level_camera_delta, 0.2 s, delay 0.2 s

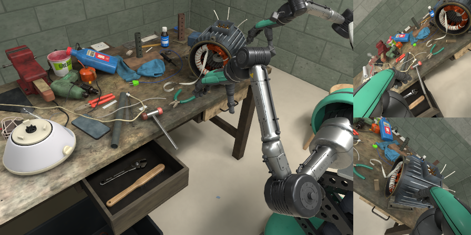R 348 524 1079, 0 100 0, -65 0 76, 96, tips 15 -12 123, 21 106 124, 4 106 125, -13 107 122, -28 104 102. L 127 512 684, 0 100 0, 65 0 -76, 96, tips 15 12 123, 21 -106 124, 4 -106 125, -13 -107 122, -28 -104 102. Camera 906, 0 65 76, 100 -1 0

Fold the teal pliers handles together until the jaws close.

R501500500500500500500 L498530502500500499500
